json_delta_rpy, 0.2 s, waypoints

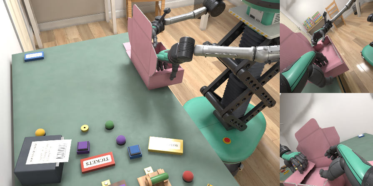R 502 -100 880, 23 94 -24, 91 -13 38, 48, tips 15 15 124, 21 78 126, 4 79 125, -12 78 121, -28 81 109. L 497 96 862, 0 -10 -100, -4 99 -10, 49, tips 15 -15 124, 21 -81 125, 4 -77 125, -12 -78 122, -28 -81 109. Base. Camera 885 800 1482, -26 -69 -68, -93 36 0

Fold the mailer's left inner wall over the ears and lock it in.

{"right": {"position": {"x": 0.6, "y": 0.8, "z": -11.2}, "rotation": {"roll": 0.5, "pitch": 0.5, "yaw": 0.2}, "grip": 0.55, "thumb": {"thumb_x": -7.3, "thumb_y": -4.1, "thumb_z": -0.7}, "index": {"index_x": 0.0, "index_y": -0.2, "index_z": 0.0}, "ring": {"ring_x": -2.7, "ring_y": -2.7, "ring_z": 0.2}, "little": {"little_x": 1.9, "little_y": -0.9, "little_z": 0.4}}, "left": {"position": {"x": 3.7, "y": 0.3, "z": -12.5}, "rotation": {"roll": 2.8, "pitch": 0.6, "yaw": -1.6}, "grip": 0.49, "thumb": {"thumb_x": -0.2, "thumb_y": -0.1, "thumb_z": -0.2}, "index": {"index_x": 0.1, "index_y": 2.5, "index_z": 0.1}, "middle": {"middle_x": -0.1, "middle_y": -0.2, "middle_z": 0.6}, "ring": {"ring_x": 0.0, "ring_y": 0.4, "ring_z": 0.0}, "little": {"little_x": 0.1, "little_y": 1.7, "little_z": 0.1}}, "base": {"forward": 0.0, "left": 0.2, "turn_left": 0.0}}
